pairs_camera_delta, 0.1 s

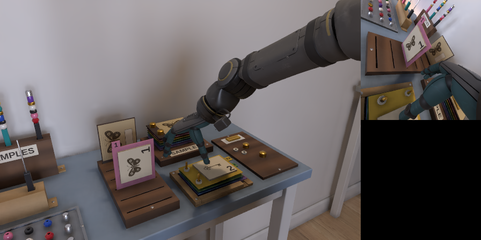R 12 83 631, 2 91 40, -93 -13 35, 81, tips 13 -10 103, 17 88 104, 3 86 105. Base. Camera 399, -2 -92 -40

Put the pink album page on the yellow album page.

thumb thumb_x=+0 thumb_y=+0 thumb_z=+0 index index_x=+0 index_y=+1 index_z=+0 middle middle_x=+0 middle_y=+4 middle_z=+0
